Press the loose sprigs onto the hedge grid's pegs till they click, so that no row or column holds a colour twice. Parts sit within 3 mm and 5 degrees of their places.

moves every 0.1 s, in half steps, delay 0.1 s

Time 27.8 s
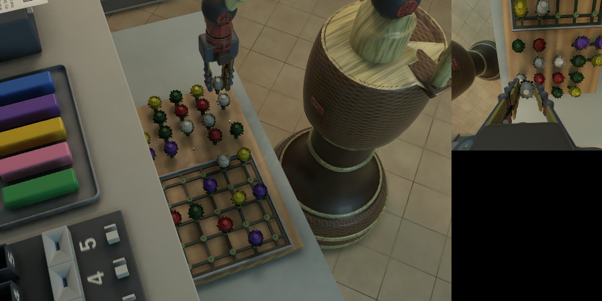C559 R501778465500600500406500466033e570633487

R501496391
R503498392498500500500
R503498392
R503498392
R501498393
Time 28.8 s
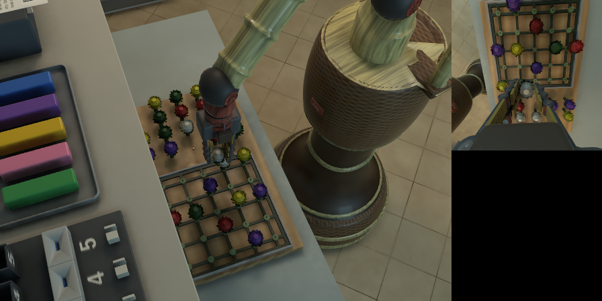C559 R501777408500600501406501466033e565642459

R501532408
R502554431
R502566459
R502556484
R502538499
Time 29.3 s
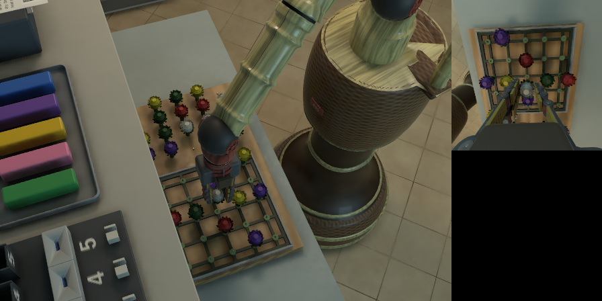C559 R501787386501600501406501466033e560654445

R501516504
hold
hold
R500498502
hold
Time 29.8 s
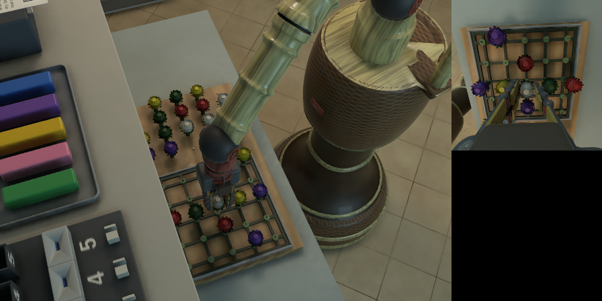C559 R501792386500600500406500466033e559656444

hold
R501496504
R501496506
hold
hold
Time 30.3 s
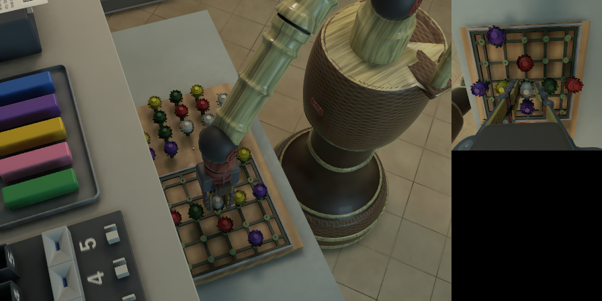C559 R501793386500600500406500466033e558656444

hold
R501502504
R501506506
R501512506
R501510502
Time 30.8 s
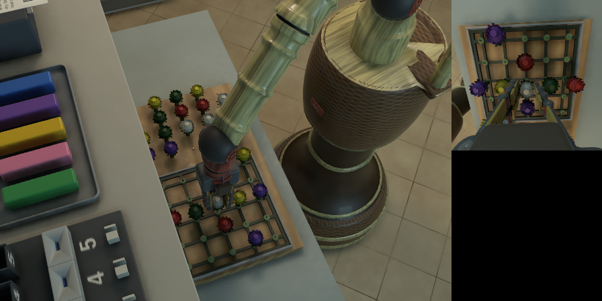C559 R501794386500600500406500466033e558657444

R501506502
hold
hold
R501494502
R501488502
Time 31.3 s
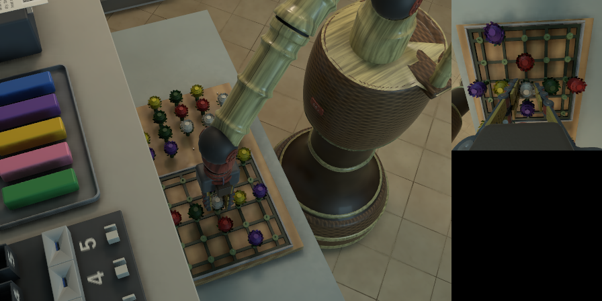C559 R501795386500600500406500466033e558658443

R504488501
hold
R504498501
R501500502
R501506502
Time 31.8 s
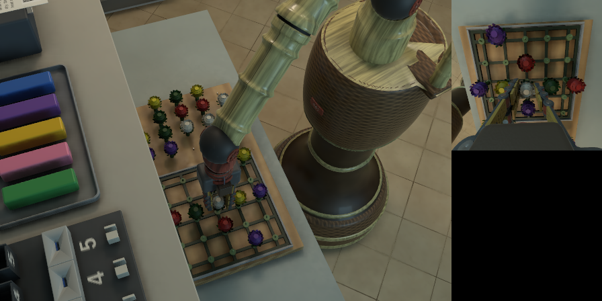C559 R501794386500600500406500466033e558657443

R500506502
R501504502
hold
hold
hold
